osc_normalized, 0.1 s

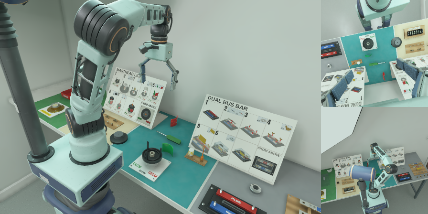R 338 -107 370, 0 0 -100, 0 100 0, 138. Base. Camera -348 -511 712, 76 43 -49, 51 -86 4

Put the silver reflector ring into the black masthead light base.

[0.000, 0.000, 0.000, 0.000, 0.000, 0.000, -1.00, 0.000, -0.027, 0.000]
